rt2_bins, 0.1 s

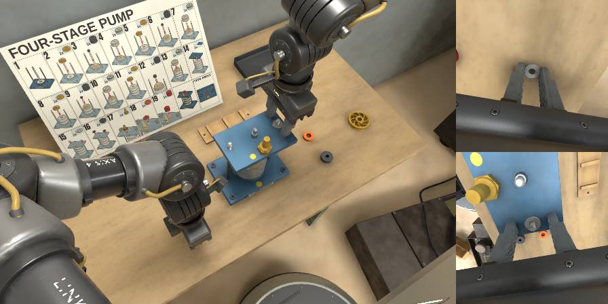R 479 -57 174, 0 0 -100, 100 1 0, 44. L 410 191 12, 0 0 -100, -100 0 0, 21. Camera 200 243 739, 41 -27 -87, -50 -87 3

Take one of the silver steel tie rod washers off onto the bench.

0 128 128 128 128 128 128 225 128 128 128 128 128 128 118
